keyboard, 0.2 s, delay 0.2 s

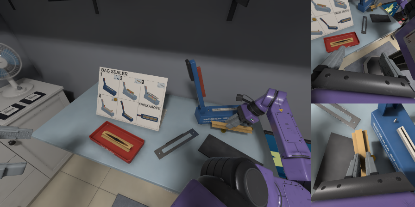R 373 517 441, -49 86 11, 23 1 97, 18. L -315 284 165, 69 62 38, 50 -3 -87, 94. Base. Camera 1452, 0 65 76, 100 0 0

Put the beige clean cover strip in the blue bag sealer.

R> d13 r6 w15 q4 x9
